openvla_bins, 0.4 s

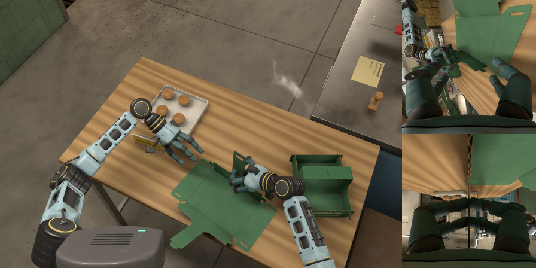R 109 126 1182, -63 -12 76, -61 68 -40, 0, tips 19 -6 107, 19 6 107, -19 6 107, -19 -6 107. L -36 72 1175, 69 69 21, -44 17 88, 80, tips 18 48 131, 19 -48 131, -19 -48 131, -19 48 131. Base. Camera 1159, -3 -53 -85

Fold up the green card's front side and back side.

127 127 128 126 126 125 0 128 128 128 128 128 128 128 128 128 128 128 128 129 147 157 128 128 128 182 128 128 128 128 128 128 128 128 128 128 128 128 128 128 128
